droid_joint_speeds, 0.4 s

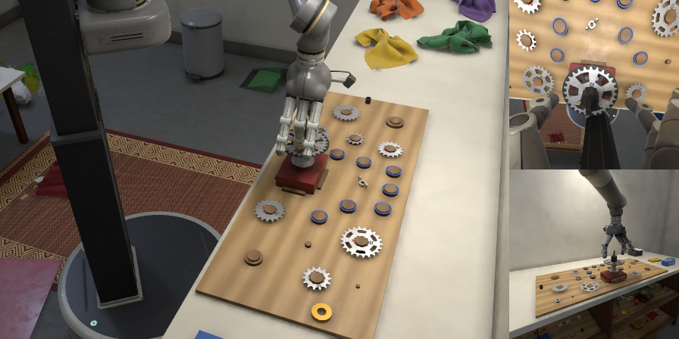R joints -22 86 -76 118 66 90 1, 434 -271 172, 0 0 -100, -55 -83 0, 115, tips 0 -73 176, 30 125 157, 0 65 178, -30 124 157. Torso joints 921. Base. Camera 22 -1268 924, 21 74 -64, 96 -28 -1

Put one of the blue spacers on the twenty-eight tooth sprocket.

[0.16, -0.02, -0.06, -0.10, -0.09, 0.05, -0.07, 0.43, 0.000, 0.025, 0.000, 0.000, 0.000, 0.000, 0.000, -0.037, -0.003, 0.000, 0.000, 0.000, 0.001, 0.000, 0.000, 0.000]
